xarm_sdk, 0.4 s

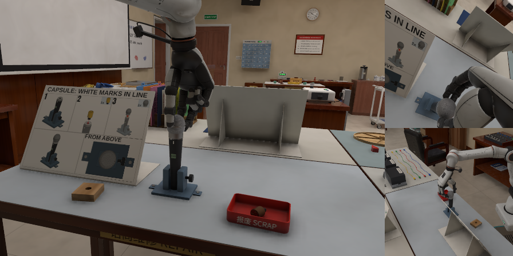R 619 4 201, -34 -7 -94, 91 20 -35, 45, tips 21 33 176, 35 99 178, 9 100 177, -14 58 85, -30 58 76. Camera 39 -477 364, 78 58 -23, 60 -80 3
arm.set_servo_cartesian([618.8, 3.8, 201.4, -159.5, -0.3, 102.3])
arm.set_gripper_position(280)
arm.move_thumb(21.1, 33.1, 176.2)
arm.move_index(34.6, 98.9, 177.7)
arm.move_middle(9.3, 99.6, 177.3)
arm.move_ring(-13.7, 58.0, 84.5)
arm.move_little(-30.3, 57.8, 75.9)

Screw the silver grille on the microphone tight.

arm.set_servo_cartesian([618.4, 0.1, 201.4, -160.0, 0.2, 62.1])
arm.set_gripper_position(186)
arm.move_thumb(23.6, 56.7, 170.4)
arm.move_index(32.7, 86.9, 175.0)
arm.move_middle(8.9, 87.5, 173.7)
arm.move_ring(-14.7, 59.2, 79.7)
arm.move_little(-30.3, 59.0, 72.3)
